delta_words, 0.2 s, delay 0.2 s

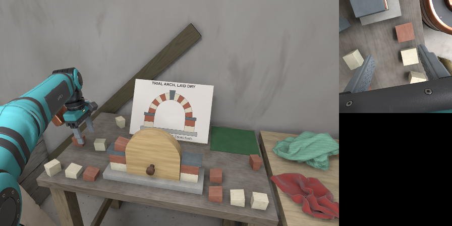R -315 503 736, 14 99 -2, -19 1 -98, 70. Base. Camera 696, 1 48 88, 100 -2 0

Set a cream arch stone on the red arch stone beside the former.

R left 66 down 94 near 10 tipaway 1 tipleft 7 B500500500
